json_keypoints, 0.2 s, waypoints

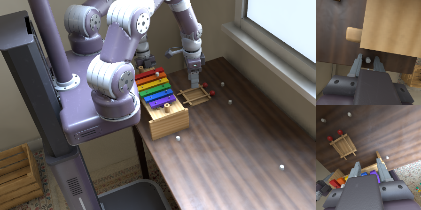R 409 36 924, 0 0 -100, -26 -97 0, 48. L 322 368 738, -1 -31 -95, -100 0 1, 36. Base. Camera -45 -948 1743, 22 73 -65, 93 -37 -10
{"right": {"points": [408.3, 35.6, 1043.6, 417.4, 68.8, 923.7, 400.0, 3.2, 923.4]}, "left": {"points": [322.9, 405.6, 852.4, 293.8, 367.9, 738.7, 349.8, 368.2, 738.1]}, "base": [0.0, 0.0, 0.000]}

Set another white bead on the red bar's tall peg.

{"right": {"points": [408.4, 35.8, 1043.5, 417.6, 69.0, 923.6, 400.1, 3.4, 923.4]}, "left": {"points": [322.5, 405.8, 853.8, 311.4, 368.2, 739.9, 331.4, 368.3, 739.7]}, "base": [0.0, -0.1, 0.000]}
